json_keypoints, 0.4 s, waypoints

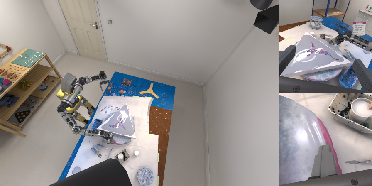R 718 -333 872, 64 -8 -76, 4 -99 13, 0. L 448 161 1218, 58 -76 -29, -79 -61 1, 110. Base. Camera 986 -613 2489, -9 55 -83, 96 27 7
{"right": {"points": [641.4, -324.3, 963.5, 717.9, -323.4, 870.5, 718.6, -343.3, 873.0]}, "left": {"points": [378.3, 251.5, 1253.5, 397.0, 120.9, 1218.9, 499.7, 200.6, 1217.8]}, "base": [0.0, 0.0, 0.000]}

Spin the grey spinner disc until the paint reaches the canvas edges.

{"right": {"points": [646.6, -321.5, 958.9, 723.8, -320.5, 866.5, 724.5, -340.5, 869.1]}, "left": {"points": [378.7, 250.9, 1253.2, 397.4, 120.3, 1218.6, 500.2, 199.9, 1217.5]}, "base": [-0.1, 0.0, 0.000]}
